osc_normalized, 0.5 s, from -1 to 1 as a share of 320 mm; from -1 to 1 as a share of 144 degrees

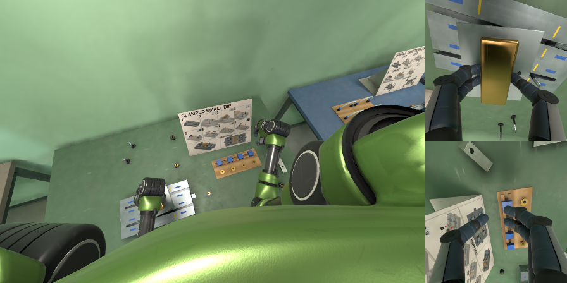R 411 -367 152, 0 0 -100, -100 0 0, 26, tips 0 -22 145, 12 21 147, -12 21 146. L 234 244 123, 5 -1 -100, -21 98 -2, 43, tips 0 30 144, 12 -30 147, -12 -30 147. Base. Camera 93 -15 938, 42 -11 -90, -25 -97 0

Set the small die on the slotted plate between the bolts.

[-0.002, 0.001, 0.001, 0.000, 0.000, 0.000, 0.58, 0.000, 0.000, 0.000, 0.000, 0.000, 0.000, 0.000, 0.000, 0.000, -0.046, 0.018, -0.049, 0.000, 0.004, -0.038, 0.54, 0.000, 0.000, 0.000, 0.000, 0.000, 0.000, 0.000, 0.000, 0.000, 0.000, 0.000, 0.000]
